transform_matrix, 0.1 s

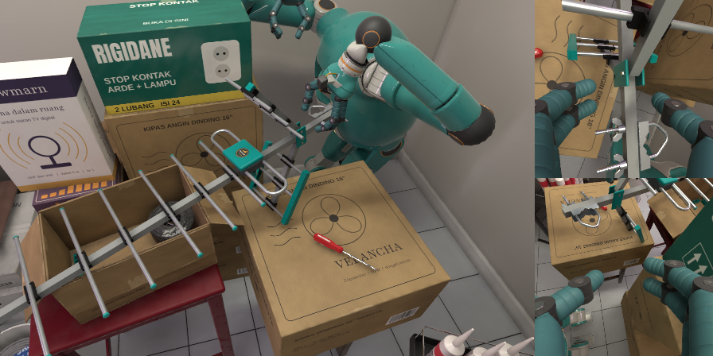R 310 85 407, 21 70 -68, 98 -17 13, 39, tips 0 -29 145, 12 27 146, -12 27 147. L 325 383 326, 41 -13 -90, 32 -91 27, 55, tips 0 37 145, 12 -35 146, -12 -35 146. Camera 611 1052 865, -16 -66 -73, -97 24 0
right matrix: 0.023 0.977 0.213 0.310 0.693 -0.169 0.701 0.085 0.721 0.132 -0.681 0.407; gripper: 0.039; thumb: 0.000 -0.029 0.145; index: 0.012 0.027 0.146; middle: -0.012 0.027 0.147
left matrix: 0.854 0.322 0.408 0.325 0.402 -0.907 -0.126 0.383 0.329 0.272 -0.904 0.326; gripper: 0.055; thumb: 0.000 0.037 0.145; index: 0.012 -0.035 0.146; middle: -0.012 -0.035 0.146

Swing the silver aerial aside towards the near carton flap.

right matrix: 0.023 0.977 0.213 0.310 0.693 -0.169 0.701 0.084 0.721 0.132 -0.680 0.407; index: 0.012 0.028 0.146
left matrix: 0.844 0.326 0.426 0.328 0.351 -0.936 0.020 0.371 0.406 0.132 -0.904 0.322; index: 0.012 -0.036 0.147; middle: -0.012 -0.036 0.146
